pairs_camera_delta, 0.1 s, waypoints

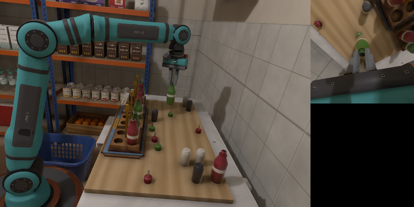R 85 -103 963, -9 91 39, -92 -22 31, 15. Camera 472, 9 -91 -39

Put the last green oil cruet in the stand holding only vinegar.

position x=-108 y=-10 z=+0 rotation rx=+0.0 ry=+0.1 rz=+0.6 grip=-6
